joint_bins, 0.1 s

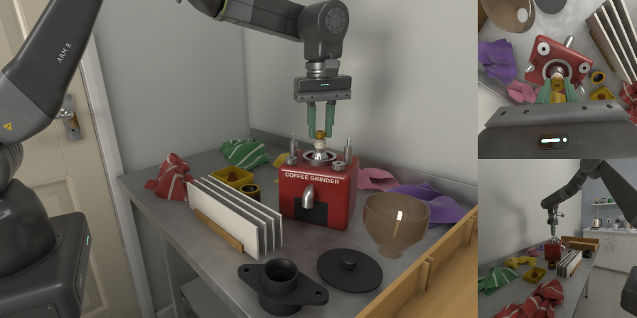R joints -4 50 55 0 75 114, 695 -23 208, 0 0 -100, -94 35 0, 25. Torso joints 460. Base. Camera 306 -564 396, 31 88 -35, 93 -36 -7

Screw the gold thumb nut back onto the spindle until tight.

128 128 128 128 128 167 92 128 128 128 128
